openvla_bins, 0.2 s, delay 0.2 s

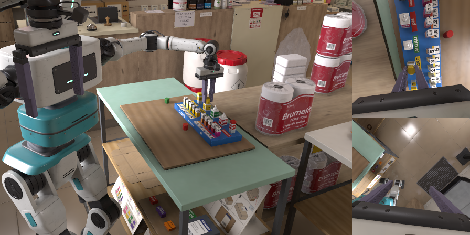R -269 -41 787, -3 89 45, -49 38 -79, 128. L 153 -87 1710, -3 89 46, -91 16 -37, 25. Base. Camera 788, 3 -89 -45

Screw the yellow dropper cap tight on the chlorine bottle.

128 128 128 128 128 128 255 128 128 128 125 199 164 32 128 128 128
